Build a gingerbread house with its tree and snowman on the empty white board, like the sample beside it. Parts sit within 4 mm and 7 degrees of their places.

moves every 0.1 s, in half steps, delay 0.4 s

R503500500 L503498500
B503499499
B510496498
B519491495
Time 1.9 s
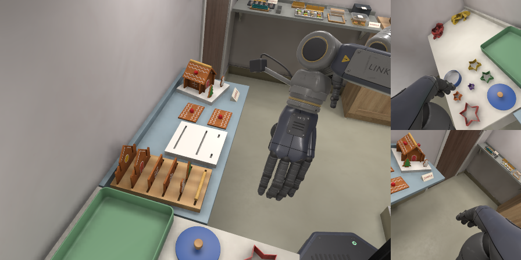C541 R609618434491599491499509600096t515488623i521606624m504606625r487607622l472604602e662591355 L543606344494599512529490595096t515512623i521394624m504394625r487393622l472396602e601543303

B528487493
B536483491
B543481490
B547479488
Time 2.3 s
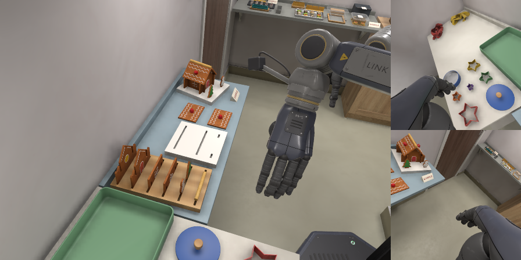C541 R607618435490599492499508600096t515488623i521606624m504606625r487607622l472604602e660591356 L541606345493599512529490595096t515512623i521394624m504394625r487393622l472396602e599543304

B549478487
B550477487
B549477488
B546479489
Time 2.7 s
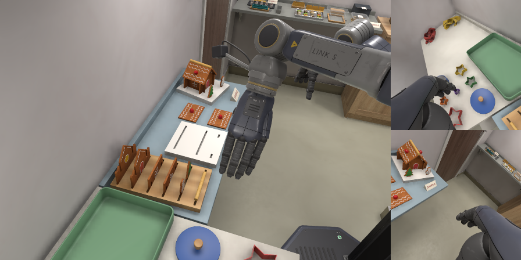C541 R591619446491599492502509600096t515488623i521606624m504606625r487607622l472604602e644591364 L522606358494599512532490594096t515512623i521394624m504394625r487393622l472396602e582543313

B541482490
B534485491
B527488493
B518492496
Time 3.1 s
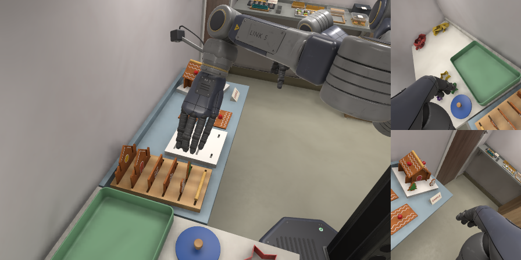C541 R572619460490599492506509599096t515488623i521606624m504606625r487607622l472604602e622591376 L500606375495599512536490593096t515512623i521394624m504394625r487393622l472396602e558543327

B508496498
hold
hold
hold
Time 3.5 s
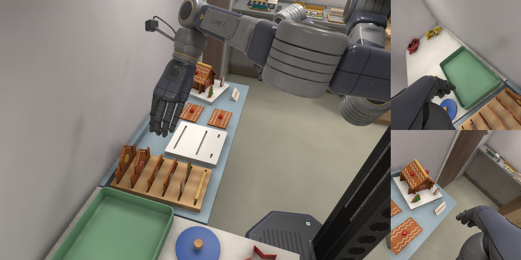C541 R560619469490599492509509599096t515488623i521606624m504606625r487607622l472604602e607591384 L485606386495599512538491592096t515512623i521394624m504394625r487393622l472396602e541543338

hold
hold
hold
hold
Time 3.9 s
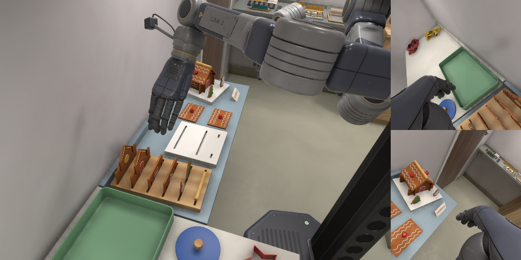C541 R560618469490599492509509599096t515488623i521606624m504606625r487607622l472604602e605591386 L486606386495599513538490592096t515512623i521394624m504394625r487393622l472396602e539542339

hold
hold
hold
hold
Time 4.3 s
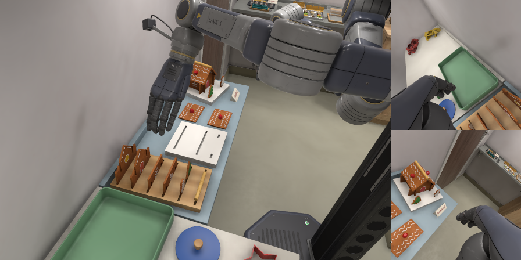C541 R559619470490599492509509599096t515488623i521606624m504606625r487607622l472604602e605591386 L485606387495599512538490592096t515512623i521394624m504394625r487393622l472396602e539543340

Ri501500500r500487501l500497502
Ri502500500m501500500r500460494l502476507
Ri502500500m502500500r502440468l506444494
Rm502500500r503451451l507440465
